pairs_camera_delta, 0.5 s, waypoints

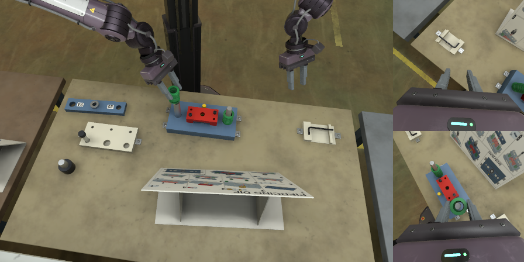R -76 -132 870, 41 66 63, -57 73 -39, 39. L 357 -168 931, 22 80 55, -90 39 -20, 40. Base. Camera 902, -1 -47 -89

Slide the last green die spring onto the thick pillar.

R: position x=+6 y=+22 z=+55 rotation rx=+0.5 ry=-2.9 rz=-5.9 grip=-39 | L: position x=-1 y=+0 z=+0 | base forward=+0 left=+0 turn_left=+0.0
